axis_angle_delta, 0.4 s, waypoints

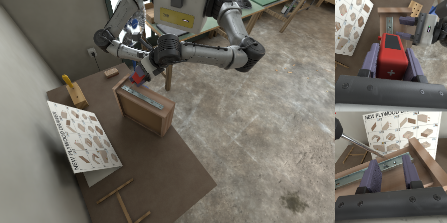R 515 -53 1094, 92 -33 -20, -34 -94 -4, 40. L 560 38 1251, -6 -63 -77, -96 26 -13, 42. Base. Camera 976 298 1700, -50 -17 -85, -39 92 5

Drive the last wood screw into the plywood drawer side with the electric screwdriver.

right position: 0.0 0.0 0.0
left position: -0.4 -10.5 2.0; rotation: 0.99 -0.04 -0.10 28.3; gripper: 3.2
base: 0.0 0.0 0.0
